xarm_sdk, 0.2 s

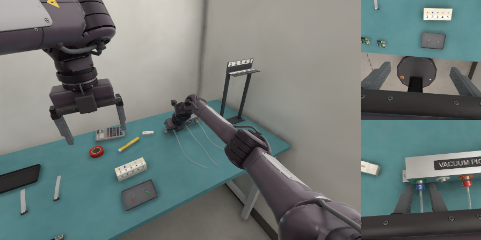R 784 -335 813, 55 0 -84, 0 -100 0, 30. L 512 -11 1103, 0 0 -100, 0 -100 0, 110. Camera 136 -43 1350, 74 -39 -56, -46 -89 0
right.set_servo_cartesian([783.9, -335.2, 812.8, 179.9, -33.2, -0.1])
right.set_gripper_position(230)
left.set_servo_cartesian([512.4, -11.0, 1103.1, -179.9, 0.1, 0.0])
left.set_gripper_position(850)

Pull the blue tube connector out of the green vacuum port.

right.set_servo_cartesian([784.2, -334.8, 813.3, 179.9, -33.2, -0.1])
right.set_gripper_position(0)
left.set_servo_cartesian([512.6, -11.0, 1103.0, -179.9, 0.0, 0.0])
